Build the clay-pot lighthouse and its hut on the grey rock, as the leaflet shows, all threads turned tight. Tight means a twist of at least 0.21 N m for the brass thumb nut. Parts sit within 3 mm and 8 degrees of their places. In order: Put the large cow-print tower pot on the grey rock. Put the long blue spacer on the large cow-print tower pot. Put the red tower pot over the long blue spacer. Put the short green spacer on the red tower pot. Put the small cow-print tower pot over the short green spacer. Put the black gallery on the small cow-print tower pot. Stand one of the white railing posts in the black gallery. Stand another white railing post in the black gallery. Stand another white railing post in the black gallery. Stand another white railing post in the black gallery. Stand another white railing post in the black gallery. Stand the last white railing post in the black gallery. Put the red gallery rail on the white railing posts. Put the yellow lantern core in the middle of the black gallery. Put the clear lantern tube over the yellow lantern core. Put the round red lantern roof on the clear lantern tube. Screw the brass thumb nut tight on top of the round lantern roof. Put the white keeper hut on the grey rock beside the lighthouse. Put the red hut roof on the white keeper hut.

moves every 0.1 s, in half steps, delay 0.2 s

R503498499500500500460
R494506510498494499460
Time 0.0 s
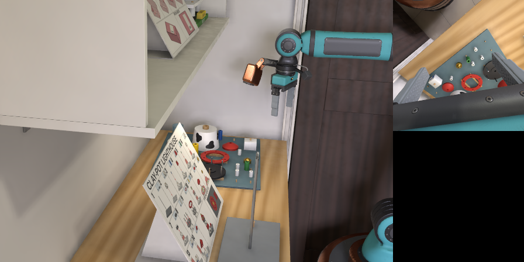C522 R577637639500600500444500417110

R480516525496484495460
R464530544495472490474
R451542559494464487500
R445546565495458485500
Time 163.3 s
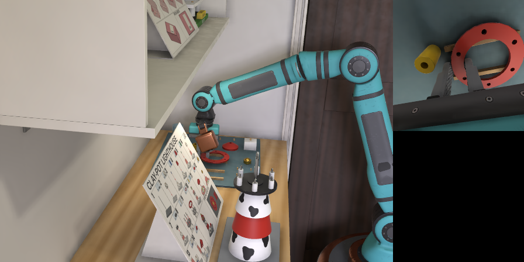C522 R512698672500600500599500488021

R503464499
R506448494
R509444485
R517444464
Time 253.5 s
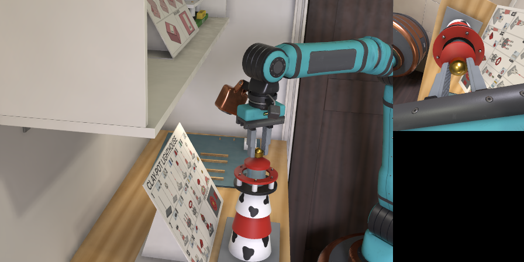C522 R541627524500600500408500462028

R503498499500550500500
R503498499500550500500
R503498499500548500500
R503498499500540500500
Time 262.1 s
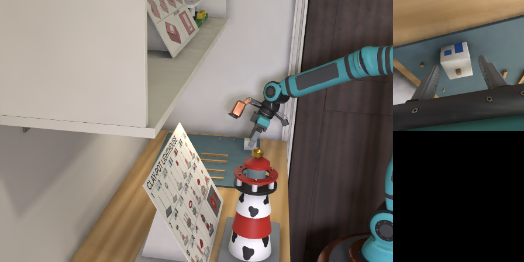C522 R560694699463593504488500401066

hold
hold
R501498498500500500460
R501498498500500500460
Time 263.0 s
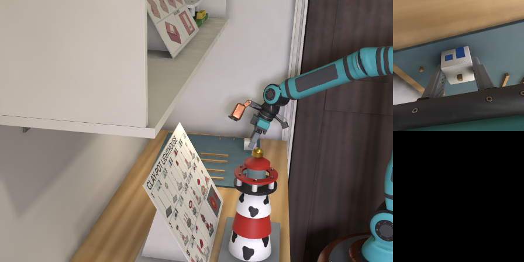C522 R560696699463593504488500401043

R499460478
R497464454
R495470420
R490476389
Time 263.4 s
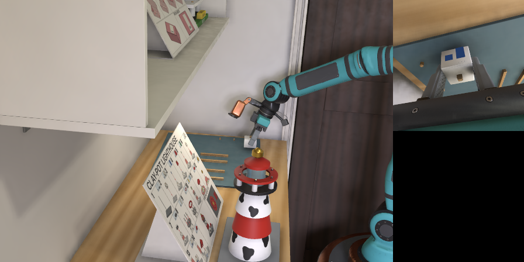C522 R560692699463593504488499401043

R490480366
R487484355500502500500
R487486350
R487488347
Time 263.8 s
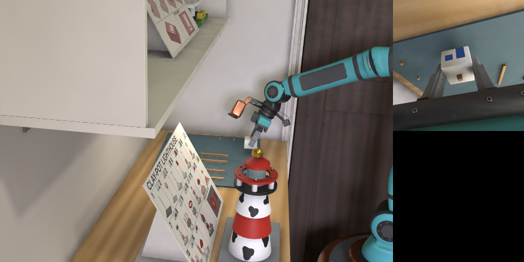C522 R559688684463593505488500401043

R487488347499502502500
R487490347
R488490348497502501500
R488490348497502501500
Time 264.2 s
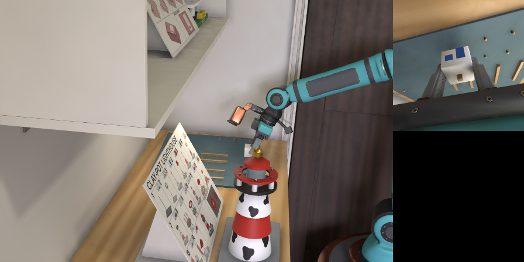C522 R556687660463593506486501401043

R488490346
R488490346
R488492346497502501500
R489492347
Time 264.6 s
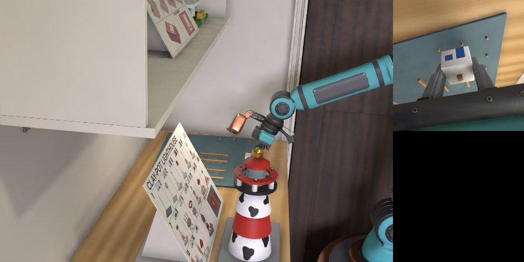C522 R554685636463593506485500401043

R488494346
R488494346500502500500
R487494347
R487494347
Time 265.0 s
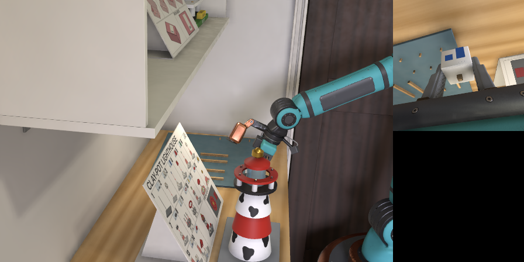C522 R552684612463593506484500401043

R487496347497502501500
R485496346
R486498345
R485500346
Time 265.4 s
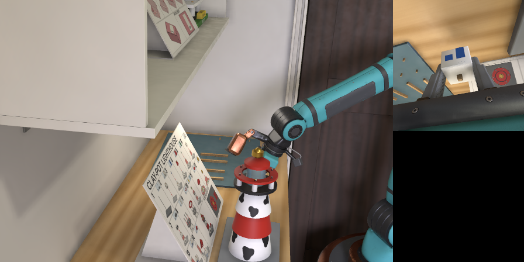C522 R550684588463593507483501401043

R488506357
R489510374
R493516407
R496518441
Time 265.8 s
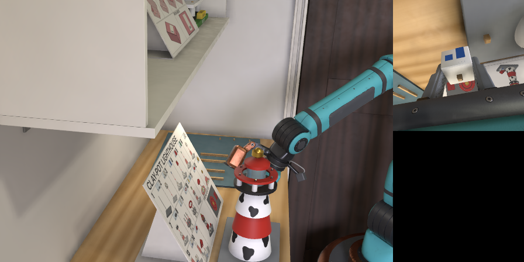C522 R547684564463593507482500402043

R499516471
hold
R500502496500502500500
hold
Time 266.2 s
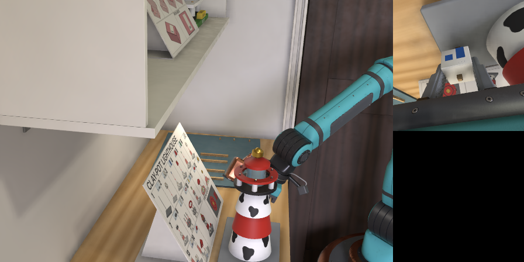C522 R546687552463593506482500402043

R503498499
hold
hold
hold
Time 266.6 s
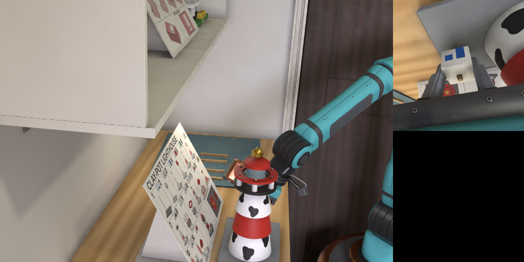C522 R546688551463593507482500402043

R504500500499500497500
R504504500
R503508499
R502510501
R502510501
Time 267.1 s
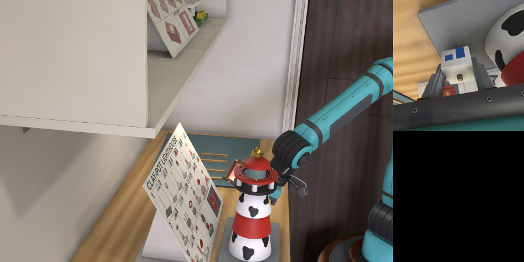C522 R546688551464593507481500402043

R502510501
R502512501
R502498501500500500500
hold
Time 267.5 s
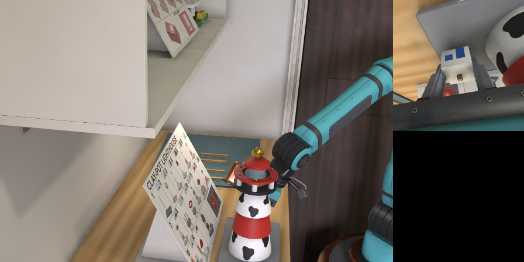C522 R546689551464593506482500402043

hold
hold
hold
hold
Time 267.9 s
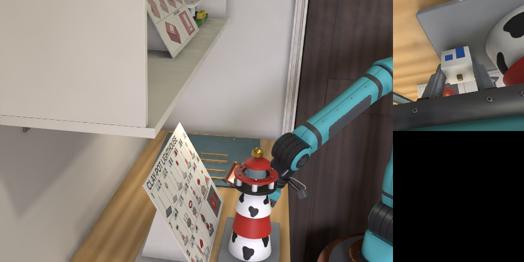C522 R546690551464593506482500402043

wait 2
R503498499
R503502499
R503506499
R503510499
R503516499
R503496499500500500500
hold
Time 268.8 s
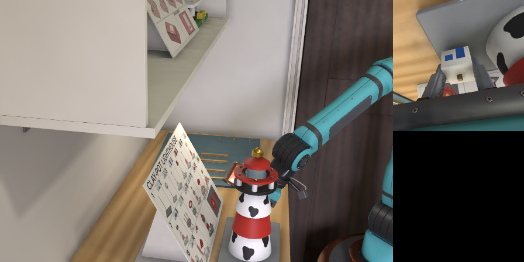C522 R546690551463593507482500402043

hold
hold
R503496499498500499500
hold
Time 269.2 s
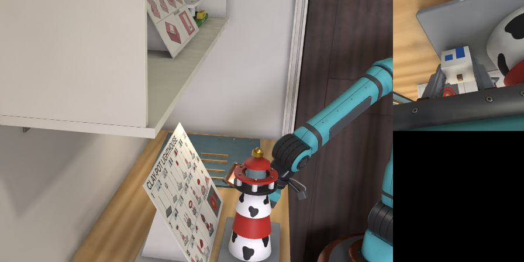C522 R546690551463593507482501402043

R504496498
R504490498
R504482498
R504480498
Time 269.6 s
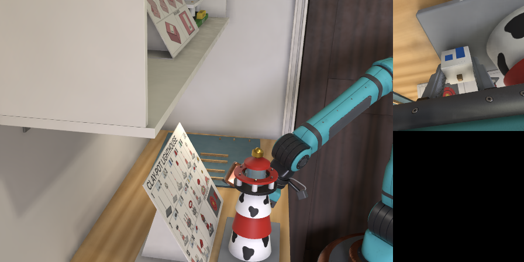C522 R546690552464593507482500402043

hold
hold
hold
hold
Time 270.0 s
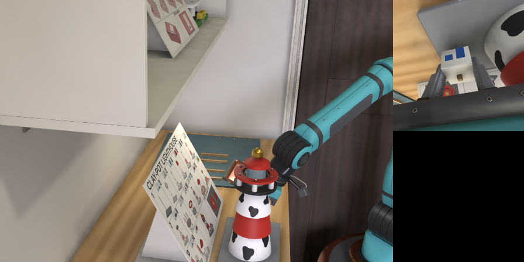C522 R546688551464593507482500402043

hold
hold
R503496502
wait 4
R503498502
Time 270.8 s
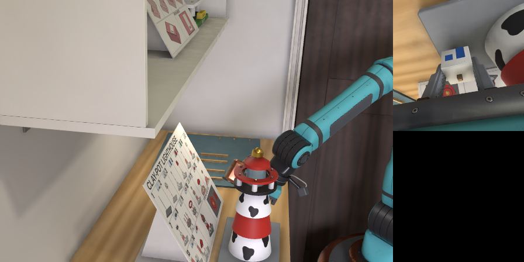C522 R546688551464593507482500402043

hold
R503502502
R504506500
R504510500
R504510500
R503510502
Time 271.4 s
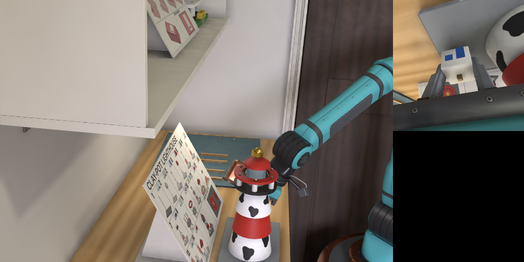C522 R547689552464593507482500402043

R502510501
R502514501499500497500
R502498501501500498500
hold
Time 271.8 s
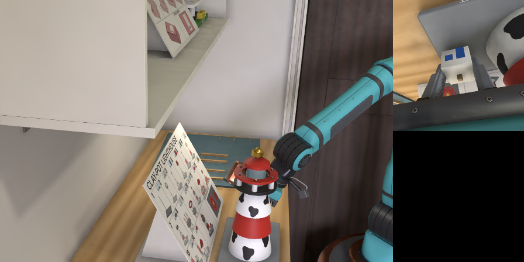C522 R547689552463593506482500402043

hold
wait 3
R502492501498500499500
R502488501
R502486501
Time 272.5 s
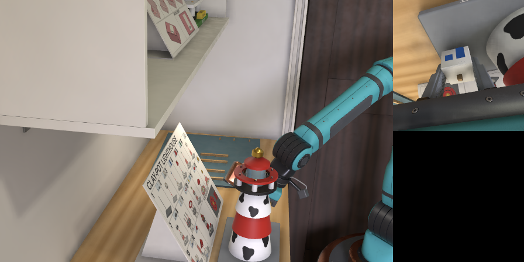C522 R547689552464593507482500402043

hold
hold
R503496499
hold
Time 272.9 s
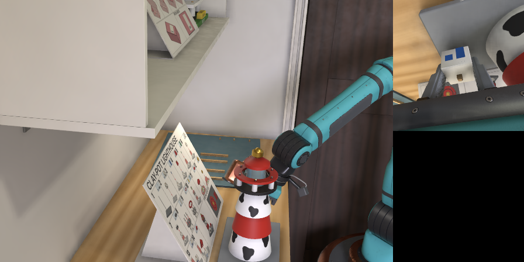C522 R547688552464593506482500402043

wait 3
R502498501
R502500501
R503504499
R503506499
R503508499
R502510501
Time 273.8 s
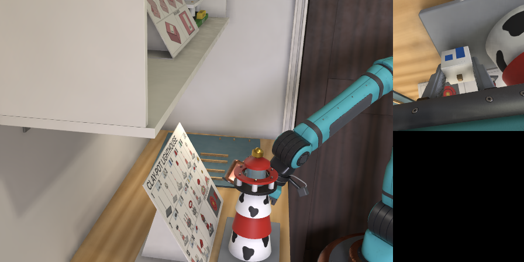C522 R547688552464593506482499402043

R502510501
R502512501501500498500
R502498501501500498500
hold
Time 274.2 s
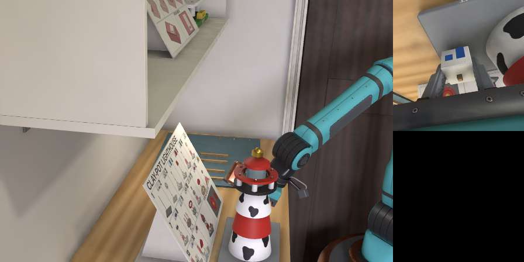C522 R547689551464593506482499402043

hold
hold
hold
hold
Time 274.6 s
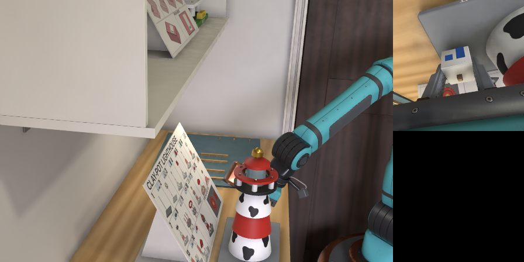C522 R547689551465593506482500402043

R502492501
R502486501
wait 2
R503494499
hold
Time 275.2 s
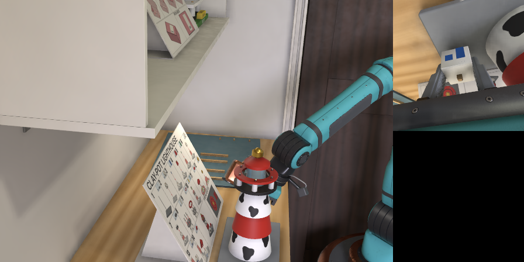C522 R547688552465593506482500402043

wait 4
R502498501
R502502501
R502506501
R502510501
R503510499
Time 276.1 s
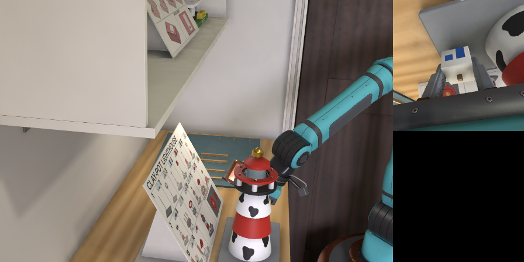C522 R547688551465593506482500402043

R503510499
R503512499
R502498501500500500500
hold
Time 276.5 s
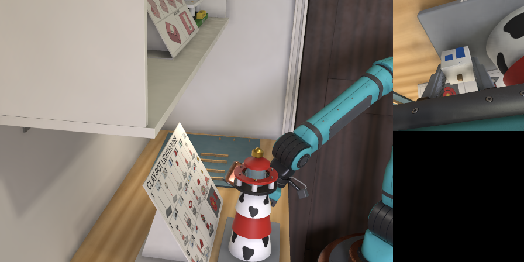C522 R546689551464593507482500402043

hold
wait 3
R503492499501500498500
R503486499
hold
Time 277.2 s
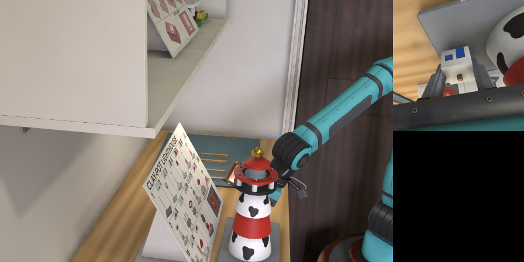C522 R546689551464593506482500402043

hold
hold
hold
hold
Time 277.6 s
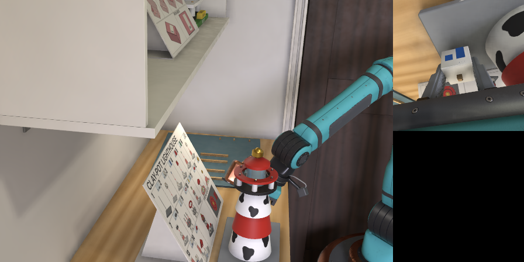C522 R547688551465593507482500402043

R503498502
hold
R502502504
R502506501
R502508501
R502510501
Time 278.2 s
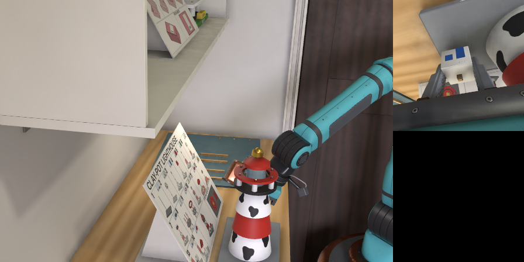C522 R547688552465593507482500402043

R502510501
R502512501
R502498501500500500500
hold
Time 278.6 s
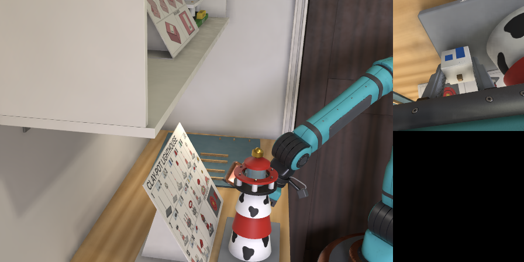C522 R547689552464593507482500402043

hold
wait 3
R503492502
R503488502
R503486499
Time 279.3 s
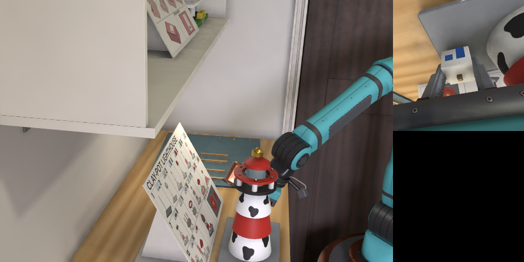C522 R546689552465593507482500402043

R503490499
hold
hold
hold
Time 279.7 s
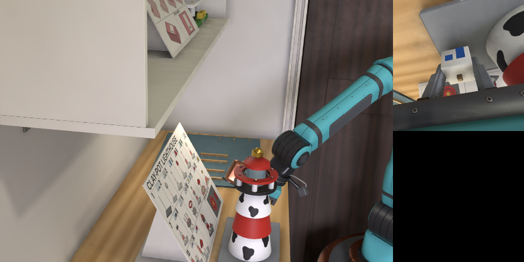C522 R547688552465593507482500402043

R501498498
R502498497498498499500
R502502497
R503506499
R503508499500500500500
R502510501
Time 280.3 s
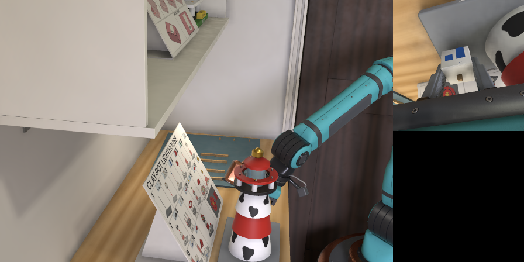C522 R547689551465594506482500402043

R502510501
R502512501
R502498501
hold
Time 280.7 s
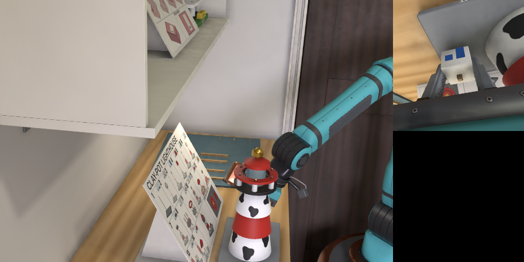C522 R547689551465593506482500402043

hold
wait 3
R503492499
R503486499
hold
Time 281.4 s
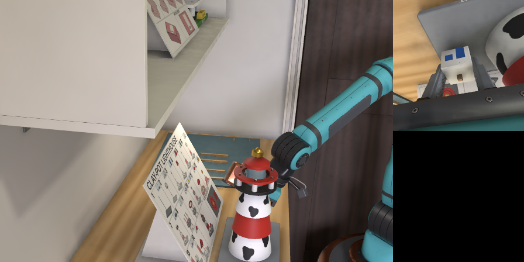C522 R546689551465594506482500402043

hold
R502494501
hold
hold
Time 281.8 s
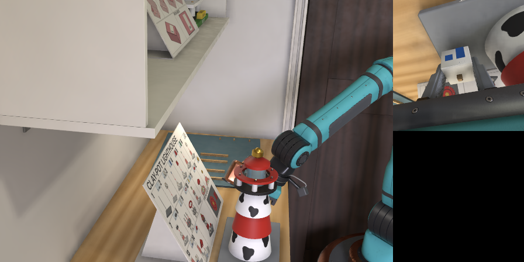C522 R547688551465594506482500402043

hold
R503498502
R504500505
R504504505
R503508502
R503510499
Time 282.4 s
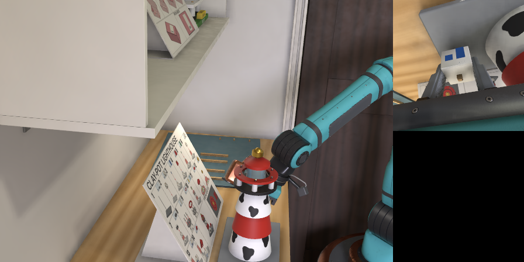C522 R547688552465594506482500402043

R503510499
R502510501
R502514501
R502498501
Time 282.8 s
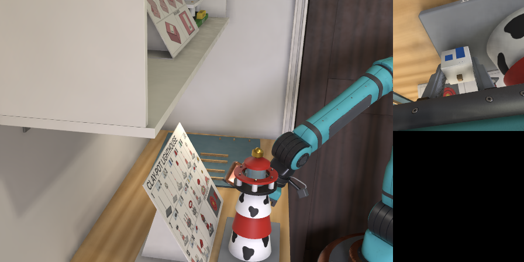C522 R547689552465593506482500402043

hold
hold
hold
hold
